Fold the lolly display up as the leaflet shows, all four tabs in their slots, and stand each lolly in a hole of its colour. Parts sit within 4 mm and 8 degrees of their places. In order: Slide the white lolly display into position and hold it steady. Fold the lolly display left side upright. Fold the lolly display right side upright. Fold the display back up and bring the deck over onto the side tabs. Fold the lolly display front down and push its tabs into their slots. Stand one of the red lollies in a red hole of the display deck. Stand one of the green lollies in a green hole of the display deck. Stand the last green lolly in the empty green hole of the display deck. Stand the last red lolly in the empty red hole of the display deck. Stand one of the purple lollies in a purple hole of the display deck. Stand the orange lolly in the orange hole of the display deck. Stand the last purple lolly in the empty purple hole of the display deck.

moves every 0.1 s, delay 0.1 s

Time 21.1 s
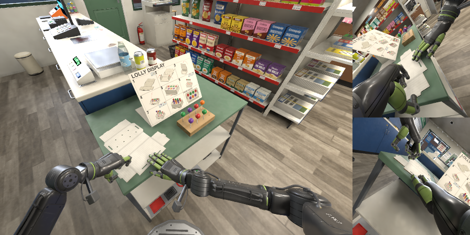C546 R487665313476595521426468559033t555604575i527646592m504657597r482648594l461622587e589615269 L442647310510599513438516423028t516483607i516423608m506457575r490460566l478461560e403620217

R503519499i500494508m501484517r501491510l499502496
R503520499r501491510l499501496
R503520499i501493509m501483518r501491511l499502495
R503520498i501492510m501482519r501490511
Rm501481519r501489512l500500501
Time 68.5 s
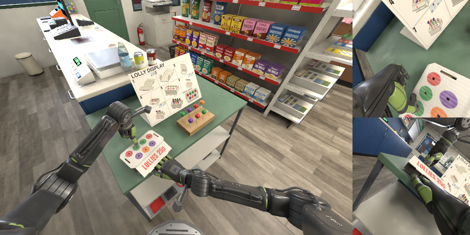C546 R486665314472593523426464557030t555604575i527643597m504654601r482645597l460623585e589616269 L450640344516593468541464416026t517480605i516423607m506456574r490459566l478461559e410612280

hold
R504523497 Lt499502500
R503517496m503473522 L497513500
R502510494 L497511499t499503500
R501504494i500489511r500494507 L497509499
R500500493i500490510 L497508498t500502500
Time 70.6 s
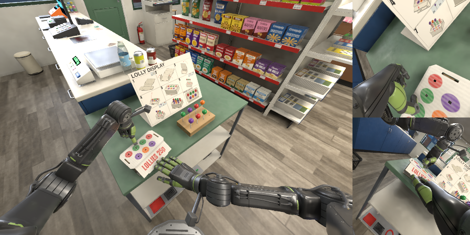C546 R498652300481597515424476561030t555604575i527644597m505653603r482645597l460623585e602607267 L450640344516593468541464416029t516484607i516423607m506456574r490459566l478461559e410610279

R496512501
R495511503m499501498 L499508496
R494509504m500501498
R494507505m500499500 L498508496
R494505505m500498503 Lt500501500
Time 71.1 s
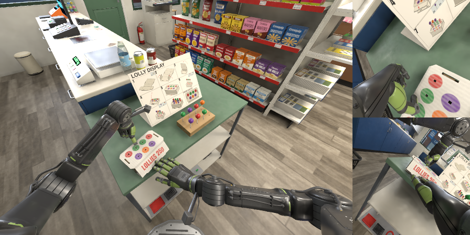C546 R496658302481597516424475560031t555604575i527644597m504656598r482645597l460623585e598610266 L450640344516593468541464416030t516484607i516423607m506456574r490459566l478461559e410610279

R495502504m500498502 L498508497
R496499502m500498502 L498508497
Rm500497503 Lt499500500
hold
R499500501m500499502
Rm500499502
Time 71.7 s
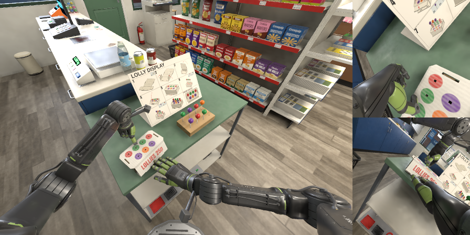C546 R494658303480597516425475560030t555604575i527644597m504654601r482645597l460623585e597611267 L450640344516593468541464416030t516484607i516423607m506456574r490459566l478461559e410610279

Rm500497503
Rm500498503
hold
Rm500498503 Lt498500500
Rm500499501 Lt498499500
R497501502
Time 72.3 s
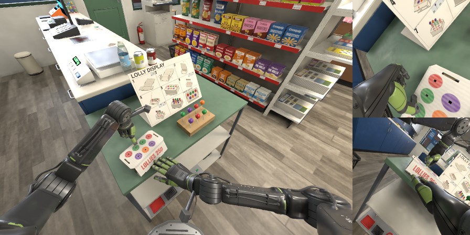C546 R494658303480597516425474560030t555604575i527644597m504654602r482645597l460623585e597610267 L450640344516593468541464416029t516484607i516423607m506456574r490459566l478461559e410610279

R495501503
R494500504
R494500504 L498508497
R495500504
R495501504
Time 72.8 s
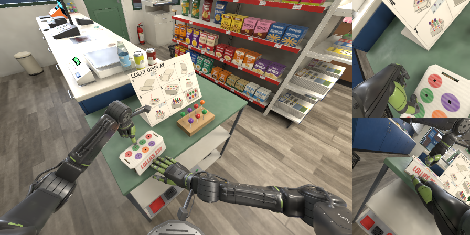C546 R492658304480597516425475561030t555604575i527644597m504653603r482645597l460623585e595611268 L450640344516593468541464416029t516483607i516423607m506456574r490459566l478461559e410610279

R496501503
R497500502m500500499
R497500502 Lt499500500
R498500501
hold
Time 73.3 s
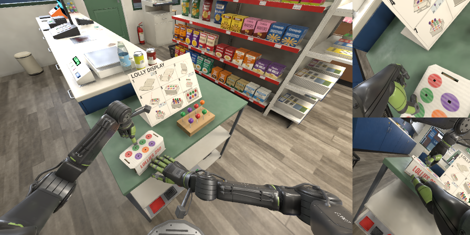C546 R491659306480597516425475561030t555604575i527644597m504652603r482645597l460623585e594611269 L450640344516593468541464416028t516483607i516423607m506456574r490459566l478461559e410611279

hold
hold
L511507486
L523506477
L519506481
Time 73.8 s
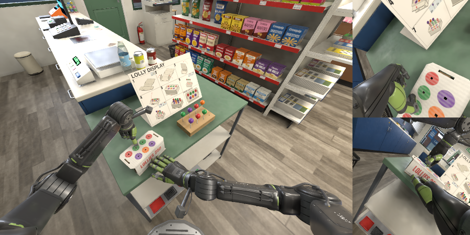C546 R491659305481597516424475561029t555604575i527644597m504652603r482645597l460623585e594611269 L453640341516593468541464416026t513481606i516423607m506456574r490459566l478461559e411611278

L508506491t503503501
L503507496t503504501
R500500500m500501499 L502509497t504504501
R500501500 L501510497t504504501
R499502500m500502499 L500512496t505504501
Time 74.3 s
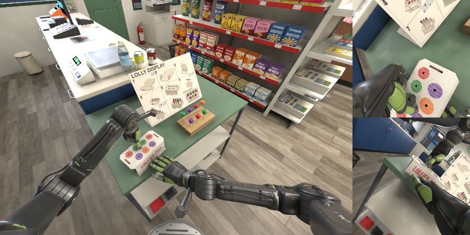C546 R491659306481597516424475561029t555604575i527644597m504652603r482645597l460623585e594611270 L457640338516593468541464416028t514482606i516423607m506456574r490459566l478461559e413613278

R499502500 L499513497
R499501501 L499514497t504502501
R498501502
R497500503
R496500504m500503496 Lt503500500
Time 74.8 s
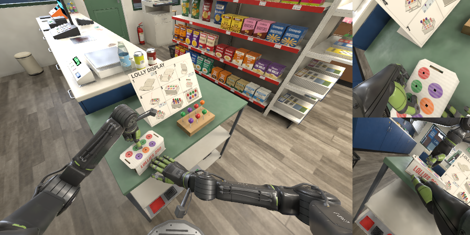C546 R491660306481597516424475561030t555604575i527644597m504653603r482645597l460623585e593612270 L456640339516593468541464416030t516484607i516423607m506456574r490459566l478461559e412613278

R495500504
R495501504m500504495 L500513497
R495500505m500502497 L500512497
R494500506
R494500506m500503496
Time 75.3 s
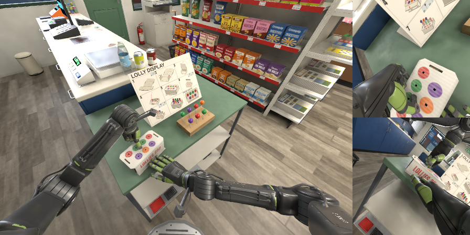C546 R490660307480597517425474561029t555604575i527644597m505651605r482645597l460623585e592612270 L456640339516593468541464416029t516483607i516423607m506456574r490459566l478461559e412613279

R495500504 L500511498
hold
R498499502m499505494 Lt500500501
Li500502500
R500499501m499506493 L500513496
R501499499m499507492 L500514496t499500500i500503500
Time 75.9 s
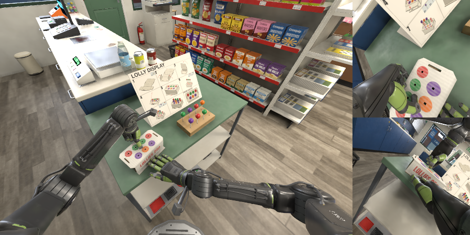C546 R489660307481597515424475561029t555604575i527644597m505651604r482645597l460623585e591612271 L456640339516593468541464416030t518483607i516421607m506456574r490459566l478461559e412613278

R502498498
R503498498 Li501504500
R503499499 Lt498500500
Rm500499501
Rm500497504 Li501504500
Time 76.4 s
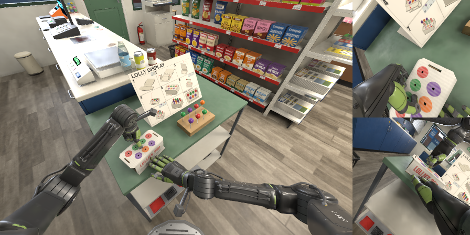C546 R490660306481597515424476561032t555604575i527644597m504657597r482645597l460623585e593612270 L456640339517593468541464416030t518484607i516422608m506456574r490459566l478461559e413613278

Rm500497504
Lt498499500
Lt497499500i501505499
R499500500m500499501
hold
Lt496498500
R499500501
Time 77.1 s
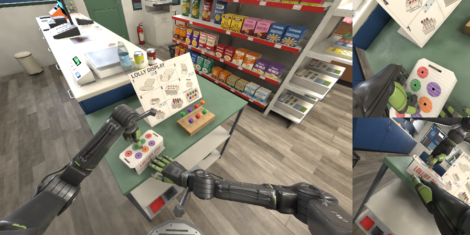C546 R490660306481597515424476561030t555604575i527644597m504653602r482645597l460623585e593612270 L456640339517593468542464416030t517484607i516422608m506456574r490459566l478461559e413613278

Li501506499
hold
L499512496
L497508498t495497500
R501499499 L494502500
R503499498 L491495502i501506499
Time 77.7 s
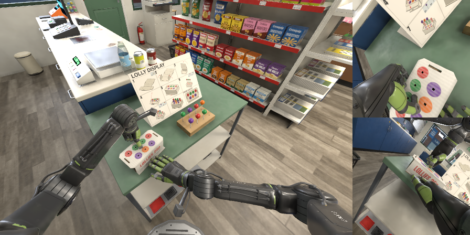C546 R490660306481597515424476561030t555604575i527644597m504653602r482645597l460623585e592612270 L456640339516593468542464417030t517484607i516423608m506456574r490459566l478461559e413613278

R506497494 L492485503
R512494489 L495475503t502500500i500497500e495489510
R519491484e519491491 L498471501t503502500i499495501e492484513
R523486481e523488489 L500471499t503502500e490481513
R524481481e524486488 L501478499e493485510
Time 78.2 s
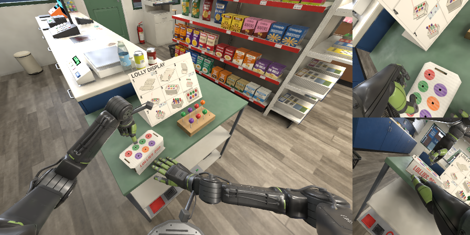C546 R496658302481597515424476561030t555604575i527644597m504653602r482645597l460623585e598610266 L453631340515593468541464416026t514482607i517425607m506456574r490459566l478461559e410608281

R523477481e524484488 L501489499e497493505
R517481486e518487492
R508490493
hold
hold
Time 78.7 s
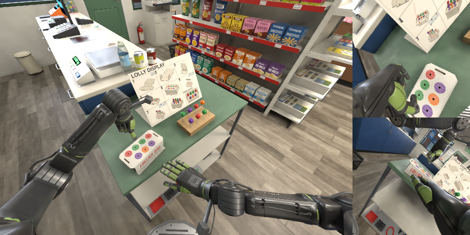C546 R505649294481597515424476561030t555604575i527644597m504653602r482645597l460623585e608603261 L453626340515593468541464416028t516483607i516423608m506456574r490459566l478461559e408604284

hold
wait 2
R500499499
R500499498 L500499498
L501499497
R501499498 L501498498
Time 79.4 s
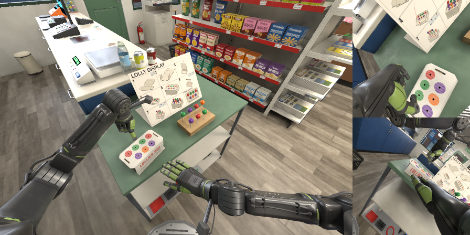C546 R505649294481597515424476561030t555604575i527644597m504653602r482645597l460623585e608603261 L453626340515593468541464416028t516483607i516423608m506456574r490459566l478461559e408604284

hold
R500499499
hold
Rt502500500i500499501
Rt516486508i497493508m500486512r500495505l500500501
Rt522459526i492480518m500439524r502463522l501488510
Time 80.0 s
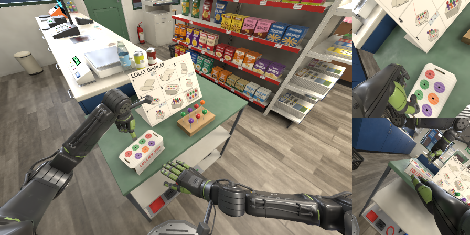C546 R505649294481597515424476561030t557603575i527643598m504653602r482645598l460623585e608603261 L454625339515593468541464416028t516483607i516423608m506456574r490459566l478461559e408604284

Rt506429542i490474520m501401498r505416512l509445518
Rt467411543i492474517m502410462r507404470l516420492
Rt445422526i496479511m502451453r506434450l515434466
Rt452454509l514470461
Rt475475498m501498493
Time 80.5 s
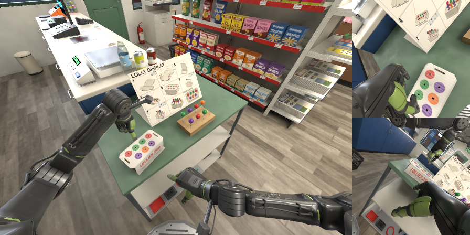C546 R505649294481597515424476561059t535503626i516609622m506545581r490540576l476540574e608603261 L454625339515593468541464416028t516483607i516423608m506456574r490459566l478461559e408604284

Rt488490497m500499495r500500494l502499492
R502493505500501500500t493508500i499491502r500501496l501500495 L495497499502502500500e491497497
R507479518501502501500t495514501i499489502 L483492498507508499500e471488489
R511466528502503502500i500485501m500500499 L473488497511513499500e460485479
R512462532502503502500i500488500 L469488497513515499500
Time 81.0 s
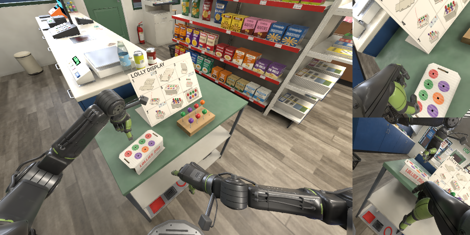C546 R507643299480597516426475562056t515499624i515596626m506543575r490540566l479539560e609601263 L449623339513595473534470411028t516483607i516423608m506456574r490459566l478461559e402602282

R512461533502504502500t500506500i500490500 L468489497513515499500
R512462533503504502500t500504499i500489500 L468490497513515500500
R513465534503503502500t500500498i500489500 L469491497513515500500e470490462
R515469538503504502500t500506499i500490500 L469493497513515499500
R516476541503505503500t500508500i500495500 L469494497513514499500
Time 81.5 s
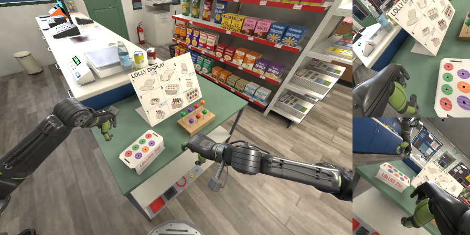C546 R514622318478595522431469566039t515507625i515578626m506543574r490540566l479539559e615587270 L432619339509599494506493400028t516483607i516423608m506456574r490459566l478461559e383595264

R517484545503505503500t500509500i500497500 L469494497513514500500
R517491547503505503500t500500499i500497500e501487507 L469495497513515500500
R518494548503505503500t501510498i502486497m500500498r500500499l500500499e499490508 L468496498513515499500e479463463
R518496547503505503500t500504500i500499500m500501500r501500500l500500501e497494508 L469495498513515499500e485467468
R518497546504505503500t500505500r500500501l500500501 L471495498513515499500e492480473
